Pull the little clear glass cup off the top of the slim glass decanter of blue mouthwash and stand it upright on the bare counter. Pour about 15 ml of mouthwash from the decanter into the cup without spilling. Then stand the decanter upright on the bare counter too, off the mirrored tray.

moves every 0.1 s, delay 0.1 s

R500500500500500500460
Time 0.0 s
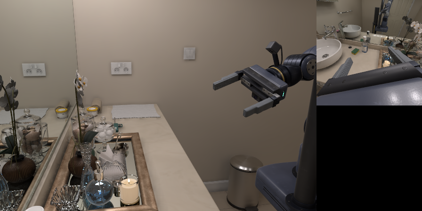C516 R544540408411529465456467584110e668488458

R498501502500501499460
R494503506501502498460
R487507511502504495464
R478512516503506492500
R471516521503507490500
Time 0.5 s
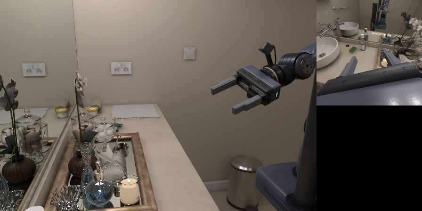C516 R539543411411535469458468585074e665487455

R466518525503507488500
R464519527503507488500
R464519527502506488500
R464519527501505488500
R464519527500504489500
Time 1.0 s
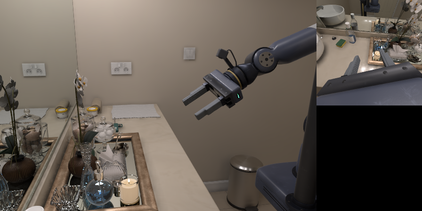C516 R520553424419555482462473588061e645481446

R464519526499504490500
R465518525499503491500
R465518525498502491500
R465518525497501492500
R465517524497500494500
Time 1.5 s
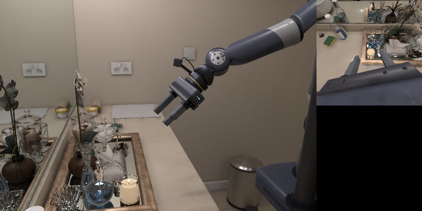C516 R500563438430569483462483591061e619482444

R465517524497499494500
R464517523496498495500
R464516523495498497500
R464516523495498498500
R464516522495497499500
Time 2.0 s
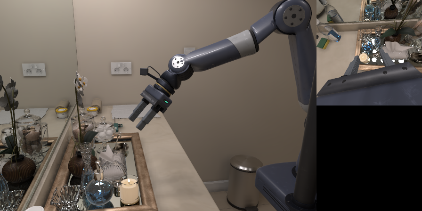C516 R480573450437574476457494590061e594490450

R466515520496496500500
R470512518496496501500
R478509514497497501500
R486506510498498501500
R493502505
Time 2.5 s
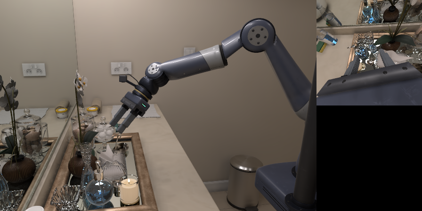C516 R464580460440572466451500587061e576503459

R498500502
hold
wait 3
R502498499
hold
hold
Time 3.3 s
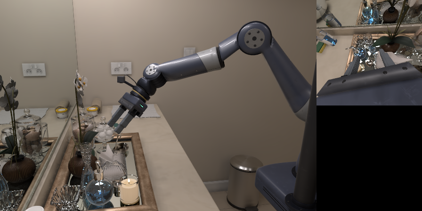C516 R463580460439572466451500587061e574505460

R500499500
R496501498
R491503495501499499500
R483506491502499497500
R475509488502500496500
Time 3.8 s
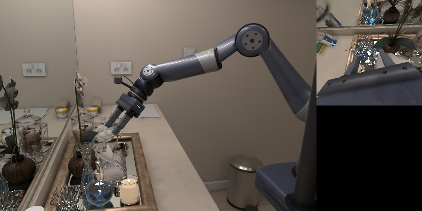C516 R460581459440573466450500587061e572507460

R469513485502500496500
R468516485502500496500
R473518486502500497500
R479519488
R485517491
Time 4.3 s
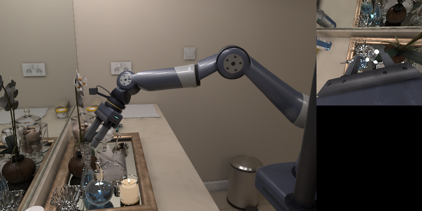C516 R444590451446578469450500587061e558523457

R489515493
R494509496
R497504498
hold
hold
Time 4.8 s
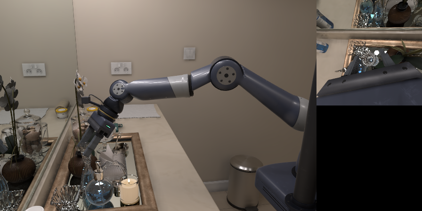C516 R439596449446578469450500587061e553531455

hold
R501499500500500500495
hold
R502500500501500500495
R502499500
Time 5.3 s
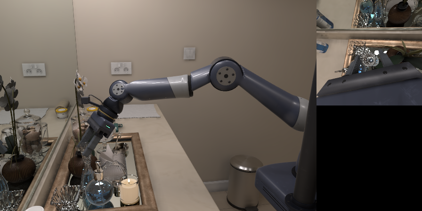C516 R439596449446578469450500587052e553532455

R501499500500500500495
R501499500
R501499500500500500495
hold
R501499500500500500495
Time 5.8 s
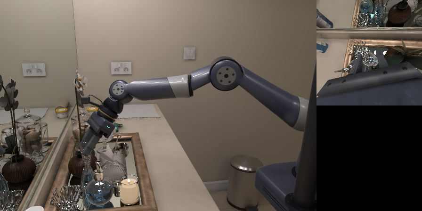C516 R439596449446579469450500587041e553532455

hold
R501499500500500500495
hold
R501498500500500500495
R502496500
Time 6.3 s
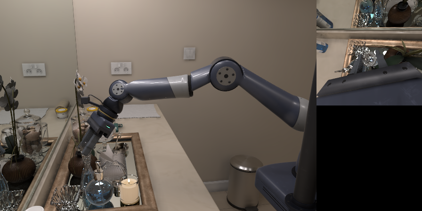C516 R439596449446579469450500587038e553532455

R502492500
R501489501
R501486500
R501485500
R501487500
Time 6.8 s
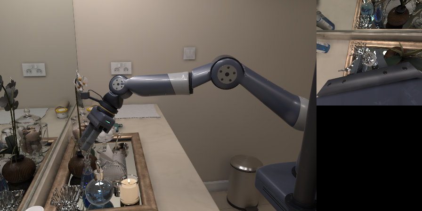C516 R439591449446579469450500587038e554531455

R501492500
R501495500
hold
hold
hold
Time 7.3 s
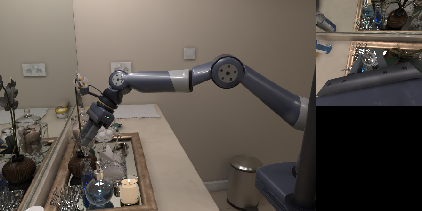C516 R439588449446579469450500587038e554530455

R506497501
R512496502
R522497505500501500500
R531501507
R541507510
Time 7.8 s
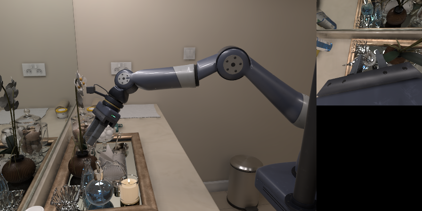C516 R446588450446579470451500587038e558524455

R546514513
R549519515
R551522515
R552523517
R551522517
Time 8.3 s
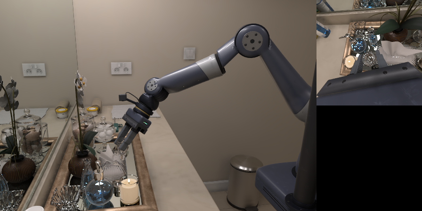C516 R471597458446578470451500587038e572507458

R550520518
R551520519
R549520519
R546521518
R540522516
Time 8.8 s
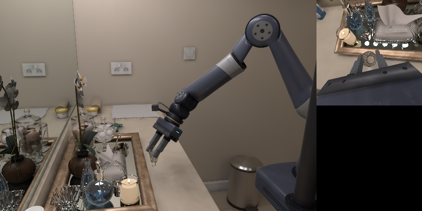C516 R497608468445578470452500587038e582500464

R532524513
R522524508
R513521504
R507516502
R503511501
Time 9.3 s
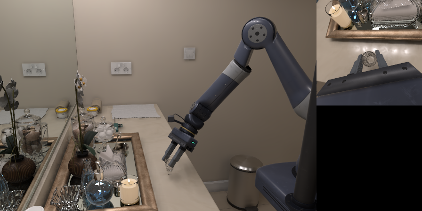C516 R509621473446578470452500587038e582502470

R501506500
R501504500
hold
hold
hold
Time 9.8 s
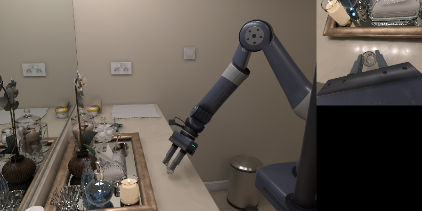C516 R510623474445578470452500587038e580504472

R501499500
hold
hold
hold
R500499500500500501519
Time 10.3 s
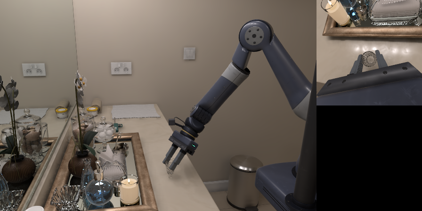C516 R510623474446578470452500587038e580504471

hold
R501500500500500500500
hold
hold
hold
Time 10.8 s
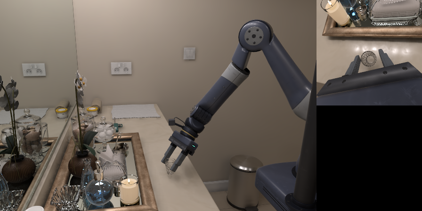C516 R510623474445578470452499587057e580504472

R501498499
R500495499
R499490499
R498482498
R495475497
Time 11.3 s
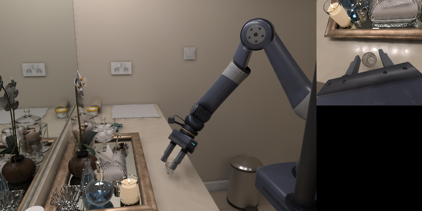C516 R509620474445578470452499587057e581503471

R489470496
R481470494499499501500
R472474492498499503500
R464478490497500504500
R458481489497500505500
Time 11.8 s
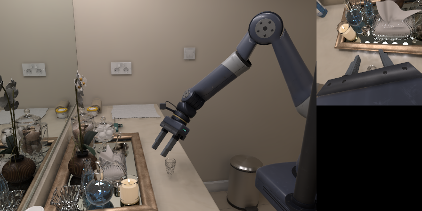C516 R499606470444576468451500587057e585498466

R454482489497500506500
R453484488497500506500
R454487488497500505500
R457494488497500505500
R460503487497501505500
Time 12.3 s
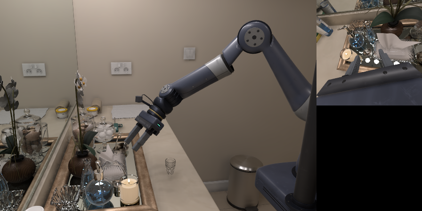C516 R474598464437569464450500587057e576505464

R464513486498503505500
R468518486498504504500
R473520488499504504500
R479518491499503503500
R486512493499502502500
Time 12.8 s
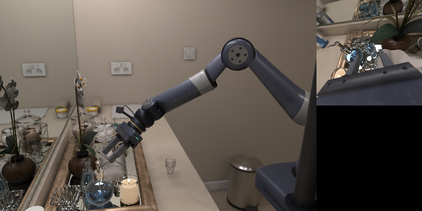C516 R455606457431563465455500589057e563517461

R492506496
hold
hold
hold
hold
R498501499500500501500
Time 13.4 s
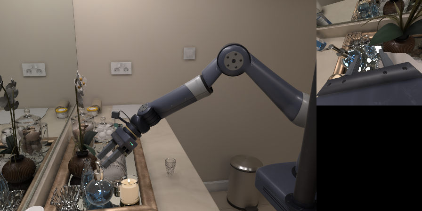C516 R452609455430562465456500590057e560521460

R495504497
R490508495
R486511493500501501500
R483514492
R482514492
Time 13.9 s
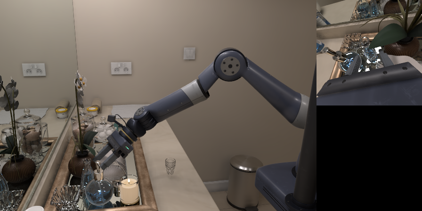C516 R448612453429561466456500590057e557526459

R485513493
R488510493
R493506496
R496503498
hold
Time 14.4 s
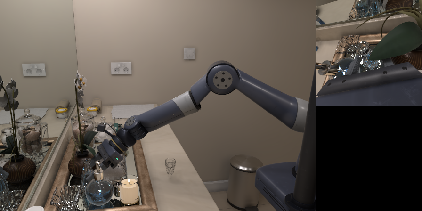C516 R440619449429561466457500590057e552536458

hold
hold
R501499500500500500460
R501499500500500500460
R501499500500500500460
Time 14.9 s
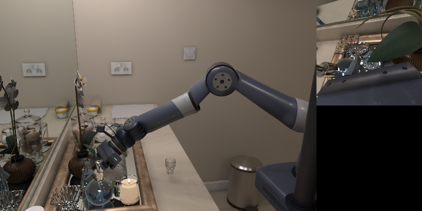C516 R439619449429561466457500590051e551536457

R501499500500500500460
R501499500500500501490
R501499500500500501490
R503498501500500500490
R505496501
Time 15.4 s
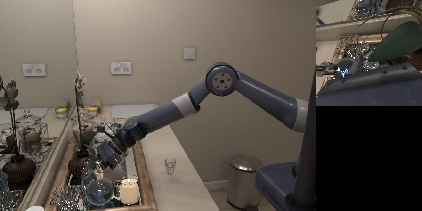C516 R439619449428561466457500590043e551536457

R509492501
R514488501
R518485502
R521483503
R524481503
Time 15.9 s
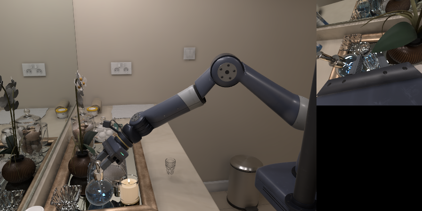C516 R446614450428561466457500590043e555529458

R526480503
R529479504
R533479505500499499500
R538479506
R542482506498499498500
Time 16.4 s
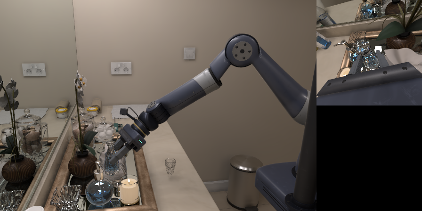C516 R461604453429561466457500590043e565514459

R545488505496498497500
R548496506495498495500
R550503506493499493500
R552509506492499491500
R551512505491499490500
